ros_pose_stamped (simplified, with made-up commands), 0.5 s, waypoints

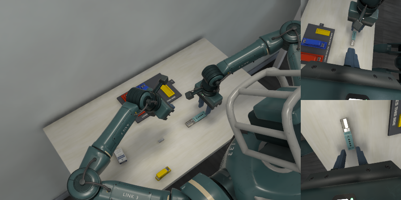R 390 -129 54, 1 0 -100, 100 -1 1, 32. L 414 35 177, -1 -63 -77, -100 1 0, 0. Base. Camera -68 467 1124, 47 -34 -81, -59 -81 -1
right_pose: {position: {x: 0.3900, y: -0.1295, z: 0.0543}, orientation: {x: 0.711, y: 0.703, z: 0.003, w: 0.001}}
right_gripper: {position: 0.0320}
left_pose: {position: {x: 0.4137, y: 0.0350, z: 0.1767}, orientation: {x: 0.662, y: -0.669, z: 0.235, w: 0.241}}
left_gripper: {position: 0.0000}
base: {forward: 0.0000, left: 0.0000, turn_left: 0.000}

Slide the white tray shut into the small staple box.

right_pose: {position: {x: 0.3901, y: -0.1295, z: 0.0136}, orientation: {x: 0.711, y: 0.704, z: 0.003, w: 0.001}}
left_pose: {position: {x: 0.4135, y: 0.0350, z: 0.1765}, orientation: {x: 0.662, y: -0.669, z: 0.235, w: 0.241}}
left_gripper: {position: 0.0002}
base: {forward: -0.0001, left: 0.0000, turn_left: 0.000}
